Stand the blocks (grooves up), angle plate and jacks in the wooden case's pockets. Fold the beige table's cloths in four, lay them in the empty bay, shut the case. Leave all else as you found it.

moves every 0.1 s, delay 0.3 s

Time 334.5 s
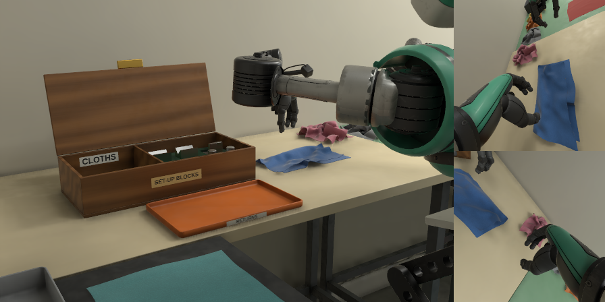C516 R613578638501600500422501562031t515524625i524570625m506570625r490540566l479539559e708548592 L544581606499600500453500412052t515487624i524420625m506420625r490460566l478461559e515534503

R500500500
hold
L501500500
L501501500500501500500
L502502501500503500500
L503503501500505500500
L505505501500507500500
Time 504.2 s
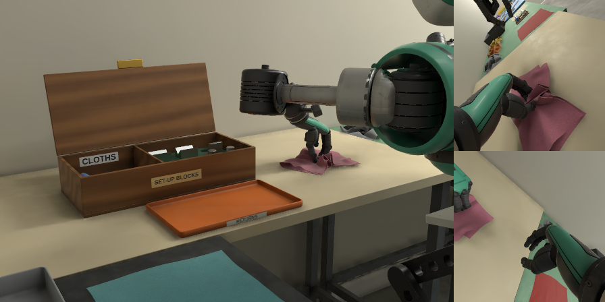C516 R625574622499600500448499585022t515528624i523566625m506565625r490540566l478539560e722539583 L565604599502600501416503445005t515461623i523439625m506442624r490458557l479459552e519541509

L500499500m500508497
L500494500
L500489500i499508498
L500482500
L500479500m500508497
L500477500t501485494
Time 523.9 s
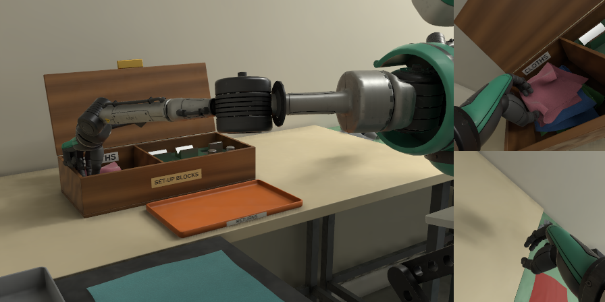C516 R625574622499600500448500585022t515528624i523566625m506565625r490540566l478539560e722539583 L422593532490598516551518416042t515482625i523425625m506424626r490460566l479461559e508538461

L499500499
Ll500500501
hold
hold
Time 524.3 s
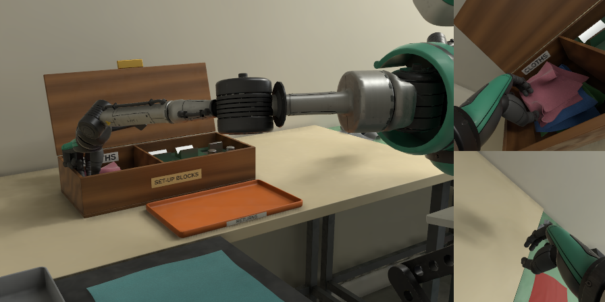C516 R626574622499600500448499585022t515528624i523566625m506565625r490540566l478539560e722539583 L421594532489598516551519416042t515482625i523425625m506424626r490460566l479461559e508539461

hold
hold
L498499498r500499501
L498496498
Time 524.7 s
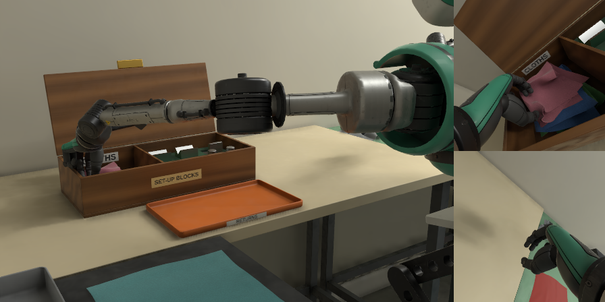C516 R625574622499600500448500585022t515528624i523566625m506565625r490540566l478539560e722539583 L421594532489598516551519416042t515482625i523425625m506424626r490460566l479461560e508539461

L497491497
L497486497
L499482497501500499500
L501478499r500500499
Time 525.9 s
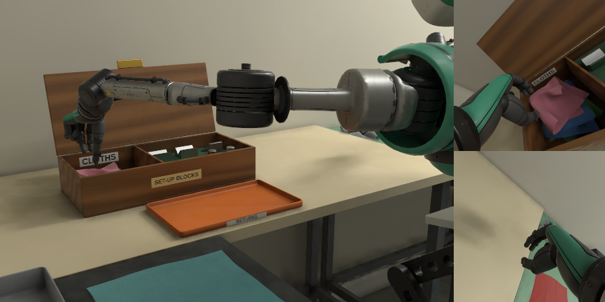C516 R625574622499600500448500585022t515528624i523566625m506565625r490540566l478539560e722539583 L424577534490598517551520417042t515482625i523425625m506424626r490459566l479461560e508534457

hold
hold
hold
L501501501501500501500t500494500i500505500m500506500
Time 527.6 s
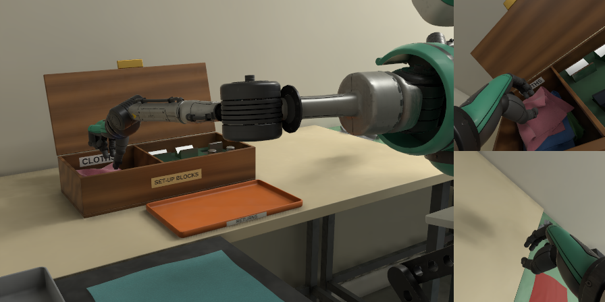C516 R625574622499600500448500585022t515528624i523566625m506565625r490540566l478539560e722539583 L433586544481593532549537421030t515476625i523431625m506431626r490460566l479461560e510538448

L500510502
L500505502500500501500
L500504500
hold
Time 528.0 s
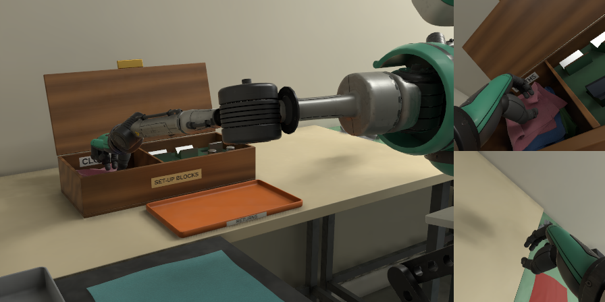C516 R625574622499600500448500585022t515528624i523566625m506565625r490540566l478539560e722539583 L433593545480592535548540422030t515476625i523431625m506431626r490460566l479461560e510539449

hold
Lt500496500i500503500m500503500
Lt500494500i500505500m500506500
Li500505500
Lt500495500i500505500m500506500
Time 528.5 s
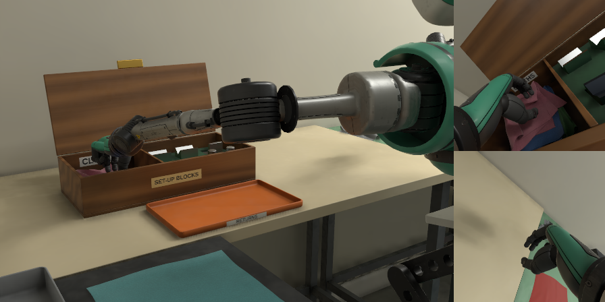C516 R625574622499600500448500585022t515528624i523566625m506565625r490540566l478539560e722539583 L433595545479592534548540422030t515475625i523431625m506431626r490459566l479461560e510539450

Lt500495500i500505500m500506500
Lt500495500i500505500m500506500
Lt500495500i500506500m500506500
Lt500495500i500506500m500506500
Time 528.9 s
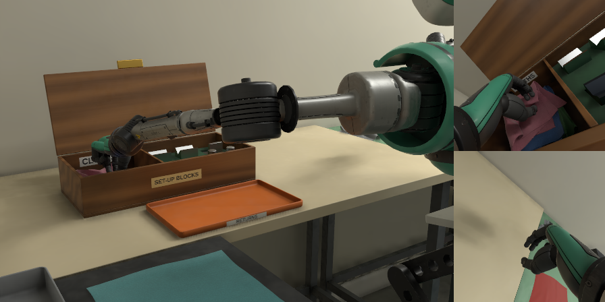C516 R625574622499600500448500585022t515528624i523566625m506565625r490540566l478539560e722539583 L433595545479592534548540422016t515469625i524437626m506438626r490459566l479461560e510539450

Lt500495500i500506500m500506500
Lt500495500i500506500m500506500
Lt500494500i500506500m500506500
Lt500494500i500506499m500505500
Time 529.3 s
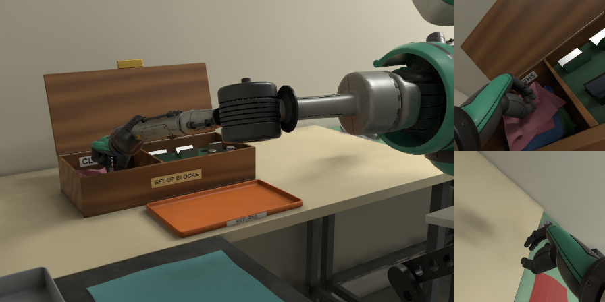C516 R625574622499600500448500585022t515528624i523566625m506565625r490540566l478539560e722539583 L433595545479592534548540422003t515463625i524444626m506446626r490460566l479461560e510539450

Lt500494499i500506498m500504499
Li499503499
Lt500491496i498504498m499506496r500500499l500500499
Lt501485494i497506497m498509495r500500497l501500497
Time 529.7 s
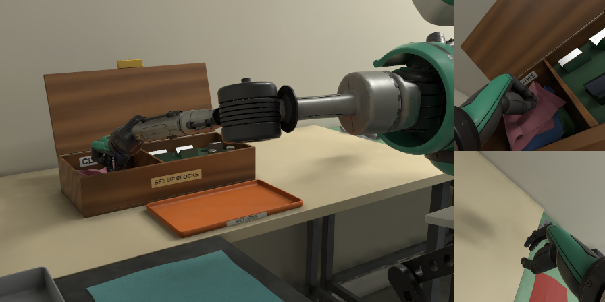C516 R625574622499600500448500585022t515528624i523566625m506565625r490540566l478539560e722539583 L433595545479592534548540422000t515459626i524450626m507450627r490460566l479461560e510539450

Lt501481493i497509497m498510495
Lm499510495r500500497l501499497
Lt502483493m500509495r500500497l501500497
Lr500500497l501500498
Lr500500497l500500498
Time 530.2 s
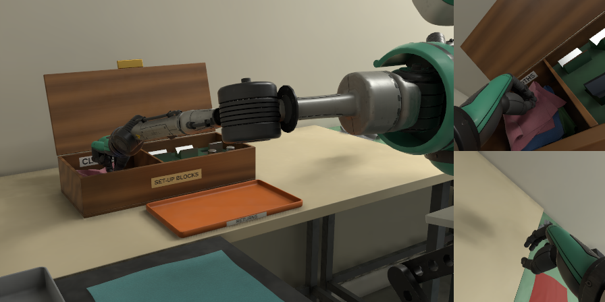C516 R625574622499600500448500585022t515528624i523566625m506565625r490540566l478539560e722539583 L433595545479592534548540422000t515457625i523451625m505452626r490460564l479461558e510539450

Lr500500497l500500498
Ll500500498
Lr500499497l500499498
hold
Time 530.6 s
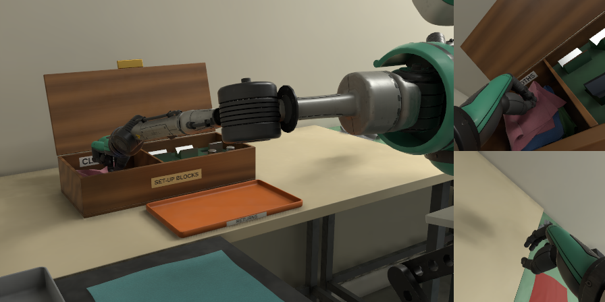C516 R625574622499600500448500585022t515528624i523566625m506565625r490540566l478539560e722539583 L433595545479592534548540422000t516458625i523451625m508452626r490460561l479461555e510539450

Ll500499499
Lr499499499l500499499
L500498500
L501497500r499499499l500499499
L501494500499500499500r500498499
L501491500
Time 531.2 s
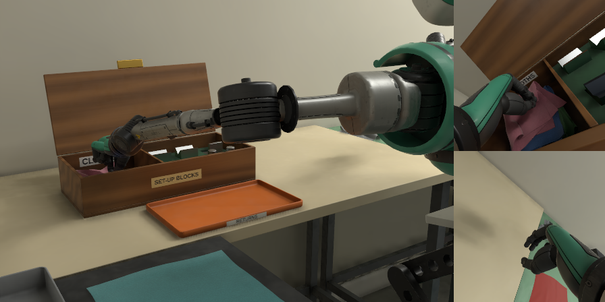C516 R625574622499600500448500585022t515528624i523566625m506565625r490540566l478539560e722539583 L433595545479592534548540422000t516458625i523451625m508453626r490459557l478459551e510539450

L500486500498500498500
L501483500497500498500
L501480500496500498500
L501480500496500498500t499499500i500499500m499497500r500502504l501501503
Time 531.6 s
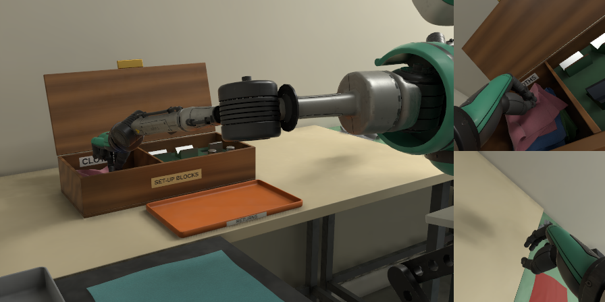C516 R625574622499600500448500585022t515528624i523566625m506565625r490540566l478539560e722539583 L434592545480592534548539422000t516458625i523451625m508453626r490457556l478458551e510539450

L501480500496500497500t499500499i501498500m498496500r500502506l501502505
L501480500496500497500t500500499r500502507l501502506
L501482500497500498500t500497498i500501499m499500499r500501505l500501505
L500485500497500498500t501495498i499503499m500502499r500501502l500500502
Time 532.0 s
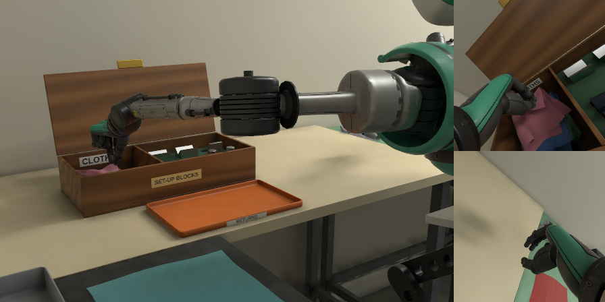C516 R625574622499600500448500585022t515528624i523566625m506565625r490540566l478539560e722539583 L434585545483594529550533420000t516459625i524450626m507451626r490458558l479459552e510536450

L500490500r500500499l500500499
L500493501t501495499
Lr500499498l500500498
Ll500499499
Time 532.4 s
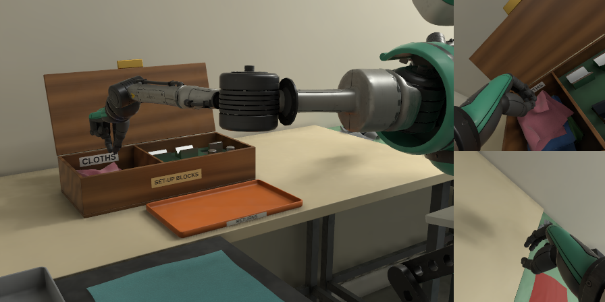C516 R625574622499600500448500585022t515528624i523566625m506565625r490540566l478539560e722539583 L434578545486596524551528419000t516458624i524449625m506450625r490460564l479460558e510535451

L500499500m500502499r500500499
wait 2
L500501500499500500500t500497499i499501499m500501499
L500503500t500507500i501492501m500492500r500500501l501501501
L500506501499500499500t500522501i502479502m500481501r500501503l501501503
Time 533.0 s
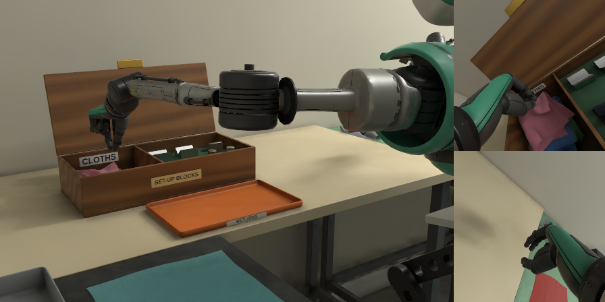C516 R625574622499600500448500585022t515528624i523566625m506565625r490540566l478539560e722539583 L434577545486596524551528418000t516457624i524449625m506450625r490459561l478460555e509534452

L499509501498500499500t500529500i502474500m501472500r500502503l501502503
L499513502497500498500t499523500i499483499m500478500r500501503
L499516503497500498500i498489498l500500502
L499517504497500498500
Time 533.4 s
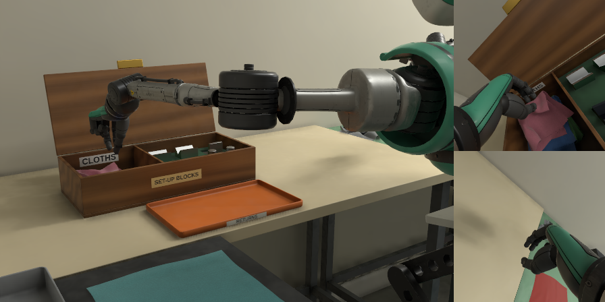C516 R625574622499600500448500585022t515528624i523566625m506565625r490540566l478539560e722539583 L434578545487596523551526418018t516470625i525436627m506437626r490460563l479461557e509534452

L498517503497500498500t500501500r500499501
L498517503497500498500e498500512
L498518503497500498500e499500512
L499517503497500499500e499502510
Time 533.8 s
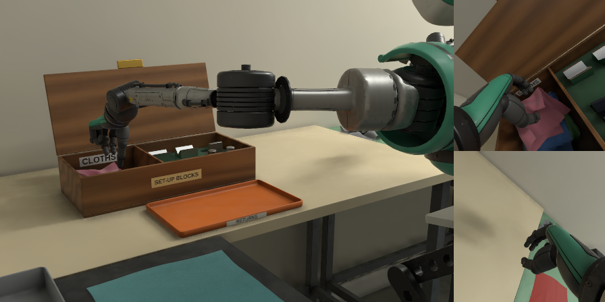C516 R625574622499600500448500585022t515528624i523566625m506565625r490540566l478539560e722539583 L434585546489598518551521417051t515487624i524421625m506420626r490460565l479461560e508535456

L500517502e499501508
L500515501499500500500e499503506
L500511500
L500508500499500499500
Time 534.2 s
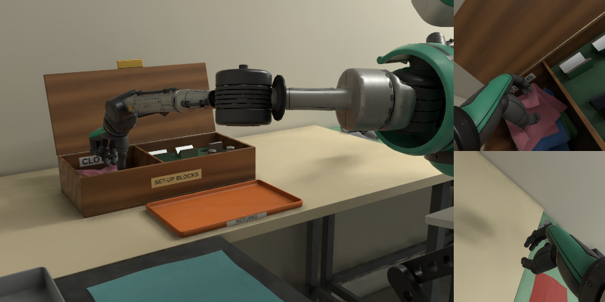C516 R625574622499600500448500585022t515528624i523566625m506565625r490540566l478539560e722539583 L433592547492599515552517416052t515487624i524420625m506420626r490460566l479461560e508535461

L500504500
L500502501
hold
hold
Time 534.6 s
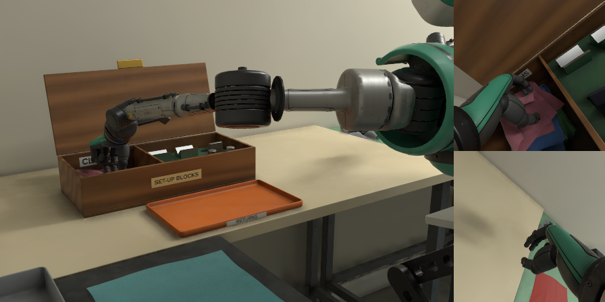C516 R625574622499600500448500585022t515528624i523566625m506565625r490540566l478539560e722539583 L433597548493599513552515416052t515487624i524420625m506420626r490460566l479461560e507536463

hold
Lt500494500i500505500m500505500
L500500500499500500500
Lm500505500
L499501500498500499500t500496500i500504500m500505500
Lt500496500i500504500m500505500
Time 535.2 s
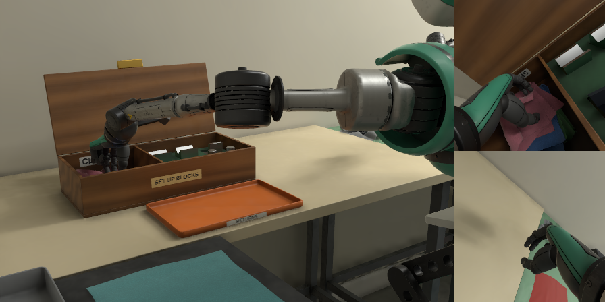C516 R625574622499600500448500585022t515528624i523566625m506565625r490540566l478539560e722539583 L433597548493599513552515416050t515486624i524421625m506421626r490460566l479461560e507536463

L499501500498500499500t500496500i500504500m500505500
Lt500496500i500504500m500505500
Lt500496500i500504500m500505500
Lt500496500i500504500m500506500
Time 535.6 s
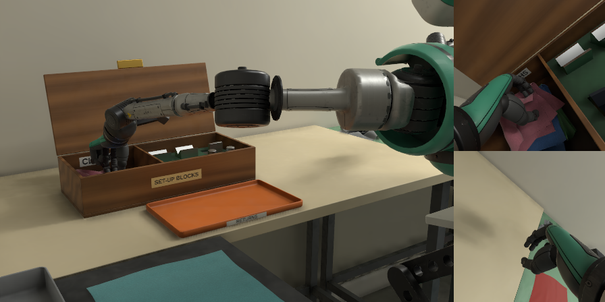C516 R625574622499600500448500585022t515528624i523566625m506565625r490540566l478539560e722539583 L433597548494599511552513416037t515479624i524427625m506428626r490460566l479461560e507536465

Lt500495500i500504500m500506500
Lt500495500i500504500m500506500
Lt500495500i500504500m500506500
Lt500495500i500504500m500506500
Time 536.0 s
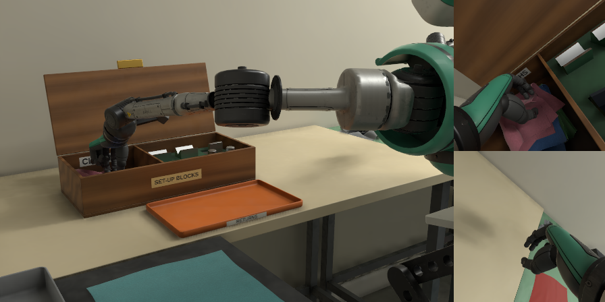C516 R625574622499600500448500585022t515528624i523566625m506565625r490540566l478539560e722539583 L433598548494599510552512415027t515475625i524431625m506434626r490460566l479461560e507536466

Lt500495500i500504500m500506499
Lt500495500i500504500m500506499
Lt500495499i500504500m500506499
Lt500494500i500505500m500505500
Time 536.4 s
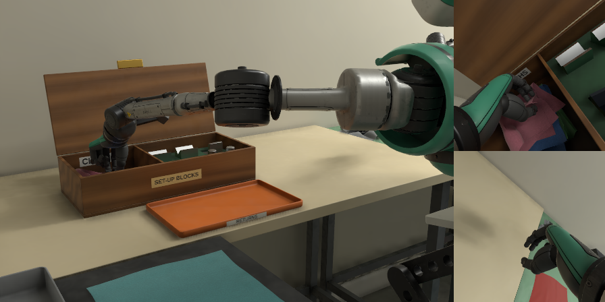C516 R625574622499600500448500585022t515528624i523566625m506565625r490540566l478539560e722539583 L433598548494599510552512415016t515469625i524436625m506441626r490460566l479461560e507536466

Li500505500m500506499
Lt499494500i500505500m500507499
Lt499492499i500505500m500507499
Lt499496499i500506500m499503499
